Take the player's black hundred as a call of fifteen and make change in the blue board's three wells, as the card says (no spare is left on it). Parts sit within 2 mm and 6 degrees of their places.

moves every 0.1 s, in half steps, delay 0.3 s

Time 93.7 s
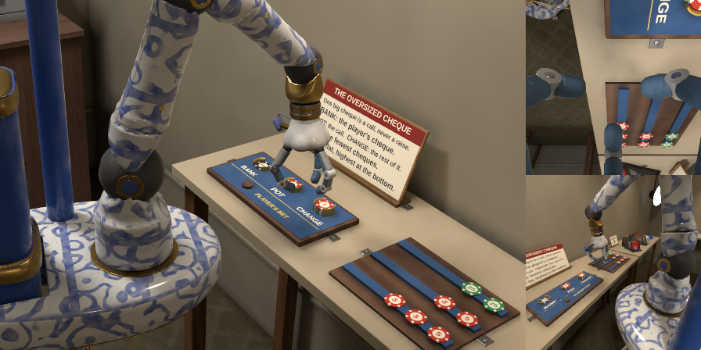C530 R531696575512598483599490511052t500465635i530517635m470517635e472588544

done
